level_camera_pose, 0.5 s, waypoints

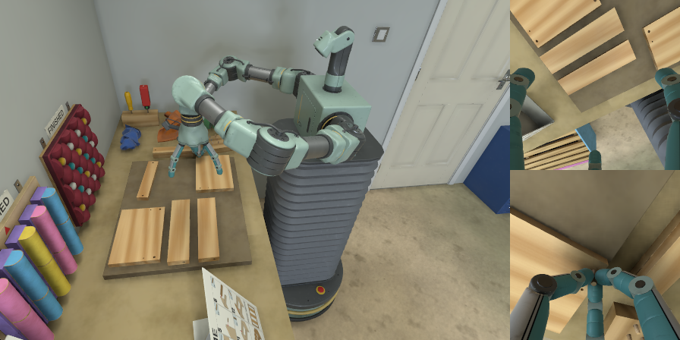R -215 836 1143, 0 100 0, -16 0 99, 2, tips 0 -11 145, 7 5 145, -7 4 145. L -151 575 733, 0 100 0, -16 0 99, 142, tips 0 82 147, 71 -41 147, -71 -41 147. Base. Camera 900, 4 63 78, 100 -6 0
R446709536500600500484500599002t500500500i500500500m500500500 L462644433500600500484500599142t500500500i500500500m500500500 B500500500

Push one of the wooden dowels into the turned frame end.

R447710535500600500484500599000t501511494i489492493m512493493
